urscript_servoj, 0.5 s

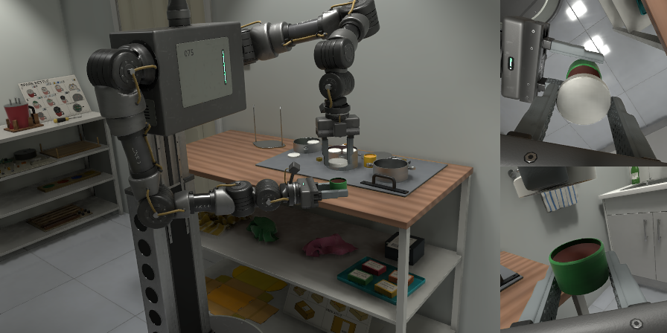R joints -1 -5 -46 92 9 -4 -5, 476 137 932, 80 61 0, 61 -80 0, 45. L joints 103 18 -111 112 -70 5 130, 467 130 1020, 0 0 -100, 79 61 0, 53. Torso joints 826. Base. Camera 1043 -1014 1438, -58 75 -32, 80 59 -7
servoj([-0.0148, -0.0887, -0.8017, 1.6049, 0.1527, -0.0721, -0.0824]) # right
rq_move(152) # right
servoj([1.7926, 0.3197, -1.9335, 1.9579, -1.2188, 0.0838, 2.2679]) # left
rq_move(133) # left
set_torso([0.826])
set_base([0.000, 0.000, 0.0000])

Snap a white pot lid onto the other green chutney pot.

servoj([-0.0134, -0.0915, -0.8024, 1.5959, 0.1534, -0.0669, -0.0835]) # right
rq_move(164) # right
servoj([1.8213, 0.4076, -1.9540, 2.0530, -1.2108, 0.0730, 2.2674]) # left
rq_move(161) # left
set_torso([0.828])
set_base([0.000, 0.000, 0.0001])
